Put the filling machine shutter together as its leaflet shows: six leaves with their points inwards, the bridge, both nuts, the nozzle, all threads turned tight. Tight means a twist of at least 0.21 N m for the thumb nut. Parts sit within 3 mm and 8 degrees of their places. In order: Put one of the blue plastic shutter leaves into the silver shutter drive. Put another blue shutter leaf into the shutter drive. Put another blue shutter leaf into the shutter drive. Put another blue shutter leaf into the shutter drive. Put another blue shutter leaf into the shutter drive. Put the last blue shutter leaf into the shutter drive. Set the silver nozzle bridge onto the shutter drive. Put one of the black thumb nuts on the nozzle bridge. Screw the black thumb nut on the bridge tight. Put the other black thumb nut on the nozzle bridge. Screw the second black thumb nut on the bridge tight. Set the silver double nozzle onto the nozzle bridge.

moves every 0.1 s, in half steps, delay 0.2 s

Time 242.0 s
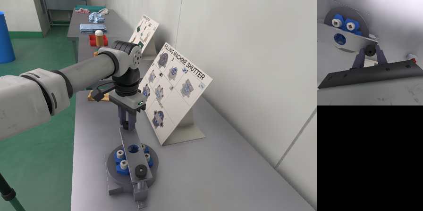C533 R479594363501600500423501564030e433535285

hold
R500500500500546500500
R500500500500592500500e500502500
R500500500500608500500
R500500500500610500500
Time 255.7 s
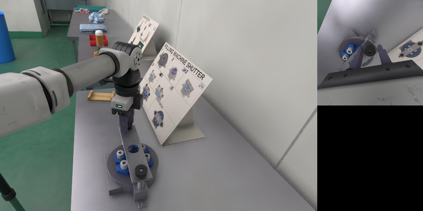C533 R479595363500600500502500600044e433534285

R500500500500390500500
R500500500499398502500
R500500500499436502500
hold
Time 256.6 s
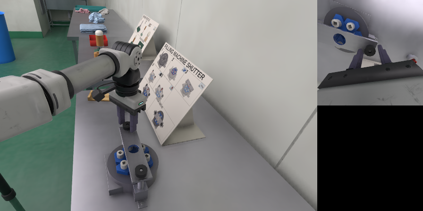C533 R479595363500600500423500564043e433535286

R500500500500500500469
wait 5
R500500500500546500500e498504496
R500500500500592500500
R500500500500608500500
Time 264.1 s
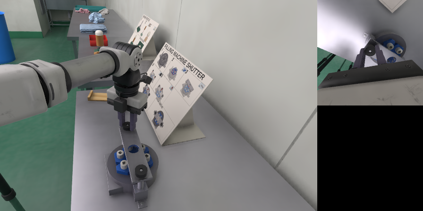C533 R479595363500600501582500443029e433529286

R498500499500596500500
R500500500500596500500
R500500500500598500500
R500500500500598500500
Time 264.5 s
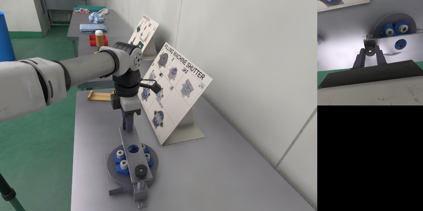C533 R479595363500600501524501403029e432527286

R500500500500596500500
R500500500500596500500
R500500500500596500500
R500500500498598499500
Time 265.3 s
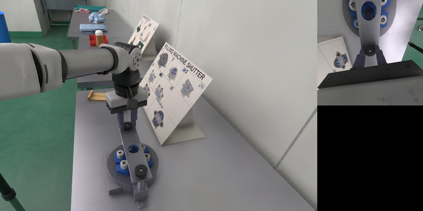C533 R479595363501600500407501464029e432519288

hold
hold
R500500500500504500515
hold
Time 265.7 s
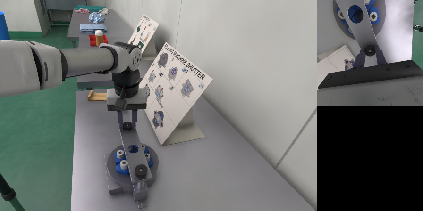C533 R479595363501600500402501479029e432519288

R500500500500502500500
hold
hold
hold
R500478500
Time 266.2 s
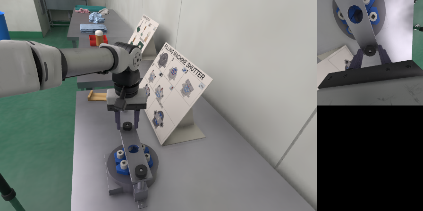C533 R479595363501600500402501480044e432519288

R499458502500498500500
R497456507501490498500
R495466516501480496518
R492482529501470496500
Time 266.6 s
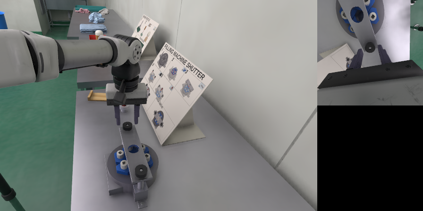C533 R479588364501600501403502477044e431516288

R487494538501464493500
R485502544501464493500
R486506543501464493500
R485508544501462493500
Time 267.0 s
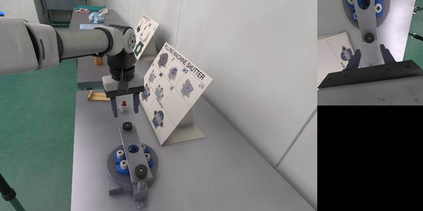C533 R477586371506600502411506454062e432515291

R485508544499462492500
R485508544499464492500
R483510543499464492500
R485512544499464492500
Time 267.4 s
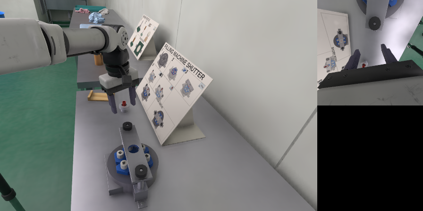C533 R473588381511599504428511431062e434517296

R485512544498464490500
R485512544498464490500
R485512544496464492500
R485512544496464492500
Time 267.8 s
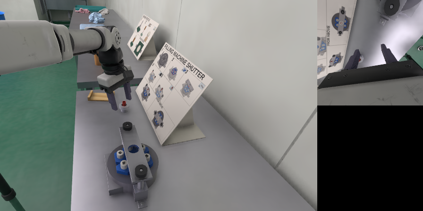C533 R470590391517598506451514414062e437518302

R487512546495464491500
R485514544495464491500
R485514544495464491500
R485514544496464489500
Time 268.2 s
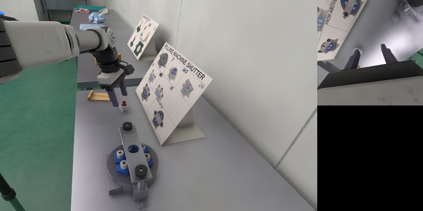C533 R467593401522597507477512403062e439519309

R485514544495464491500
R486514543493464489500
R488514544493464489500
R489516542493466489500
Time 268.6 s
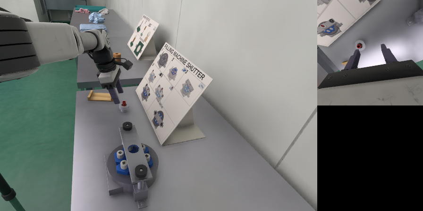C533 R464596410527596509505508400062e441520317

R490518538493468489500
R495518529493474492500
R498516519495480493500
R501510508
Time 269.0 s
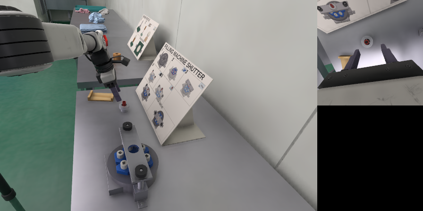C533 R462600418531594511528502404062e441521325

hold
hold
hold
R503512503
R507524503
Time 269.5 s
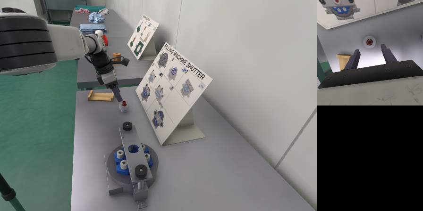C533 R462601420532594511533500406062e442522326

R513538506
R515546507500498500500
R515544507
R512534504
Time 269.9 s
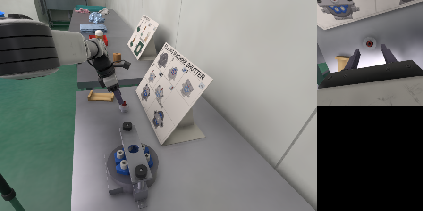C533 R464608420532594511533500406062e443526328

R507522503
R506514502
hold
R500502500
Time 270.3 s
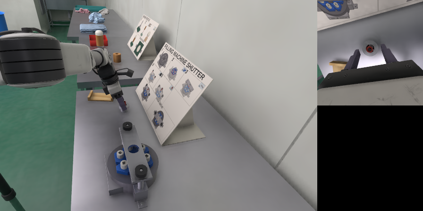C533 R466614421532594512533500406062e443530330

R498500499500500500460
R500500500500500500460
R500500500500500500460
R500500500500500500460
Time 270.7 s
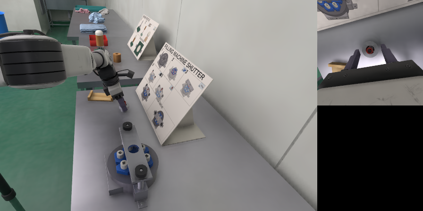C533 R466615421532594512533500406061e443530330

R500500500500500500490
R500500500500500500490
R500500500500500500490
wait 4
R500480500
R501458496
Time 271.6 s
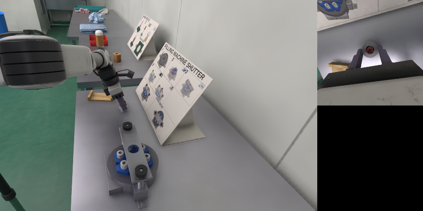C533 R467615421532594512533500406045e443530330

R506438477500494500500
R512428456499488502500
R517432437499484502500
R521442422499482502500
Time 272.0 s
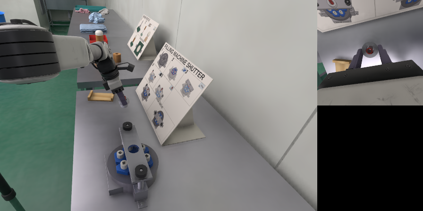C533 R468603417531594513538500407045e442523323

R523448416499480502500
R525450415500480503500
R524454412500480503500
R524458409499480502500
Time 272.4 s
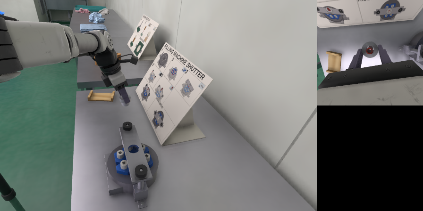C533 R472591399528594517551500414045e437517303

R524462409499480502500
R524466409500480500500
R524472406500480500500
R525478405500480500500
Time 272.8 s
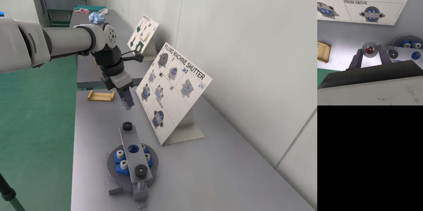C533 R478582379525594521563500423045e428516284

R526486403500480500500
R525494402502480501500
R523504403502478501500
R521512409501480498500
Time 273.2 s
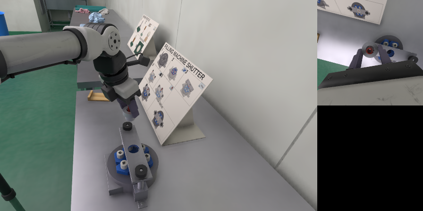C533 R483579357522594525574501433045e419519269

R514520434501484498500
R508524461500490500500
R504518483498494499500
hold
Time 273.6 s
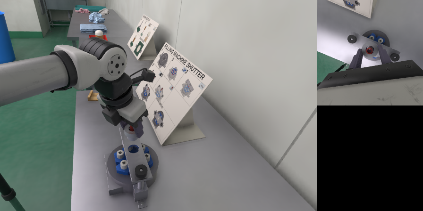C533 R486582343519594528582501443045e413526261

R500500500500500500500
hold
hold
R502508501
R502518501
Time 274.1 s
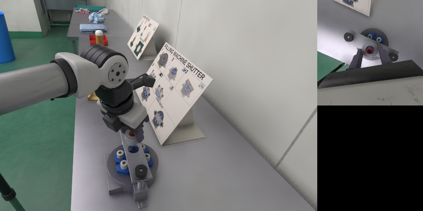C533 R486583342519594528582500443045e413526261

R503526500
R501530498501500498500
R500528500
R500524500
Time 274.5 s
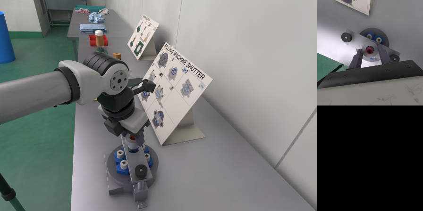C533 R487589342519594528582500443045e413529260

R500522500
R500520500
R500516500
R500510500
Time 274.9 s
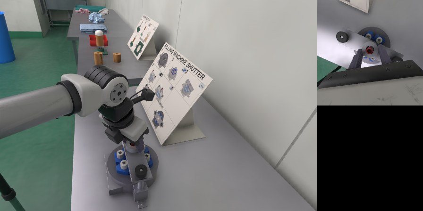C533 R487594342520594529582500443045e413531260

hold
R500502500
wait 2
R500502500499500502515
hold
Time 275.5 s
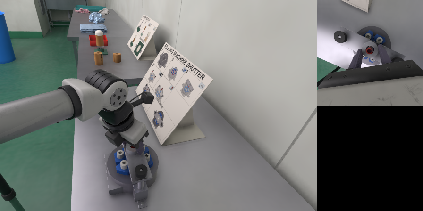C533 R487595342520594529582500443045e413532260

hold
hold
hold
hold
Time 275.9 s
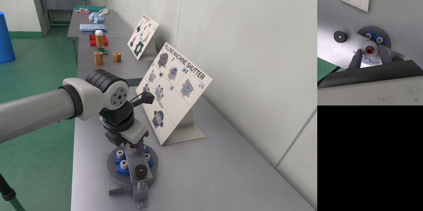C533 R487595342519594528582500443060e414532260

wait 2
R495484496
R492466491
R484446485497500497500
R476432486491502495530
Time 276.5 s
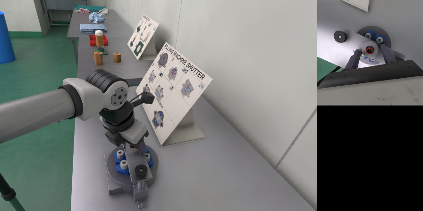C533 R486593341519594528582500443060e412530260

R465424490485502493500
R457422493479504491500
R451424497478504490500e478440505
R453428498478504490500e486464504
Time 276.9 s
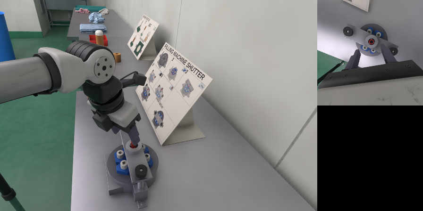C533 R480578339524595520581492443072e407516259

R466446498482502493500e497488503
R477464500487502494500e506504502
R488484498
hold
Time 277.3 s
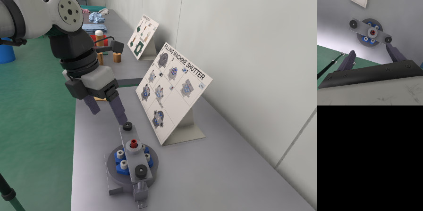C533 R471564338531595505579478443090e405512259

R500500500499500502500
hold
hold
hold
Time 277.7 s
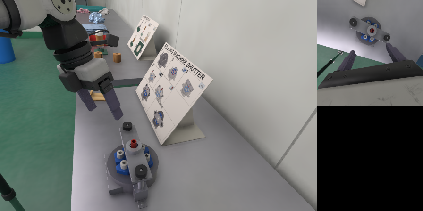C533 R470563338531595503579476443090e406512260

hold
hold
hold
hold
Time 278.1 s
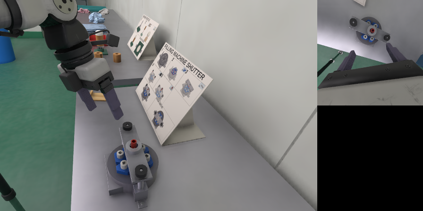C533 R470563338531595503579476443090e406512260

hold
hold
hold
hold
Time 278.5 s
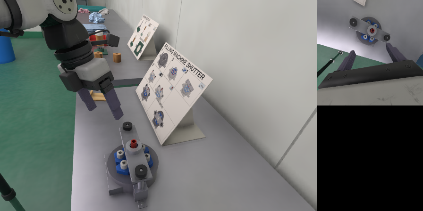C533 R470563338531595503579476443090e406512260

done
